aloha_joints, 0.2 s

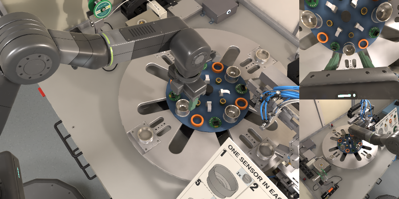R joints -9 56 50 0 75 -6, 725 40 84, -1 0 -100, 26 -97 0, 62. Torso joints 493. Base. Camera 479 -371 877, 16 48 -86, 93 -36 -3
[-0.159, 0.978, 0.866, -0.003, 1.303, -0.102, 0.56, 0.493, 0.000, 0.000, 0.000]

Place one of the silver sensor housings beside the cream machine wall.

[-0.160, 0.993, 0.882, -0.003, 1.266, -0.102, 0.56, 0.493, 0.000, 0.000, 0.000]
